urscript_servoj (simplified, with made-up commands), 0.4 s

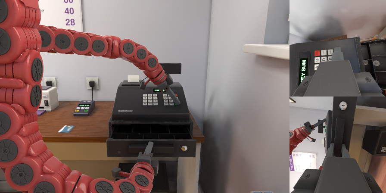R joints 56 -2 7 18 108 -28 -23, 474 -284 37, 92 39 0, 0 0 -100, 24. L joints -51 27 12 0 9 -14 -38, 743 -259 143, 52 -35 -78, -80 -51 -31, 0. Torso joints 720. Camera -149 -668 425, 81 53 -26, 55 -84 0
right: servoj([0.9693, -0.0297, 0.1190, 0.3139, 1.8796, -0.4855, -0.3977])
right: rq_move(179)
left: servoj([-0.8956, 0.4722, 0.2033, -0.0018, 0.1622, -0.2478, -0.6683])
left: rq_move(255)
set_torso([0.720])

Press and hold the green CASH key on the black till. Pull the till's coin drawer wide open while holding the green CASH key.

right: servoj([1.1221, -0.0114, 0.2052, 0.2858, 1.9705, -0.5613, -0.4265])
right: rq_move(255)
left: servoj([-0.8358, 0.4770, 0.1648, -0.0149, 0.1302, -0.2344, -0.6445])
left: rq_move(254)
